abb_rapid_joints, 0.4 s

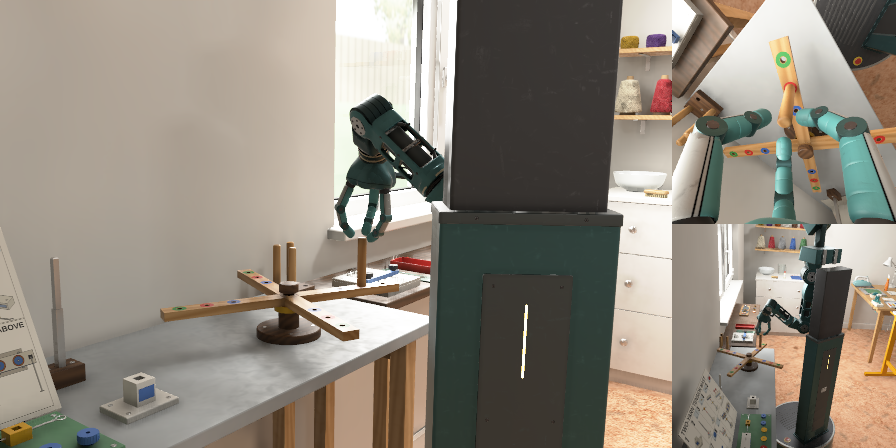R joints -62 -4 134 -41 -105 -120, 276 217 190, 8 13 -99, -97 26 -4, 31, tips 0 -24 152, 21 12 152, -21 12 152. Torso joints 743. Base. Camera -1029 214 412, 99 4 -16, 4 -100 1
MoveAbsJ [-61.7,-4.5,134.4,-40.7,-105.1,-120.4], vmax, fine, tool0;
g_MoveTo 31.5;
Set_thumb [0.0,-24.3,151.7];
Set_index [20.6,11.9,152.2];
Set_middle [-20.7,12.0,152.3];
Set_torso [742.8];
Set_base [0.0,0.0,0.0];

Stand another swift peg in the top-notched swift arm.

MoveAbsJ [-57.7,8.2,126.2,-40.0,-108.2,-127.2], vmax, fine, tool0;
g_MoveTo 31.7;
Set_thumb [0.0,-24.2,152.7];
Set_index [20.8,12.0,152.2];
Set_middle [-21.1,12.0,152.2];
Set_base [-0.2,0.0,0.0];
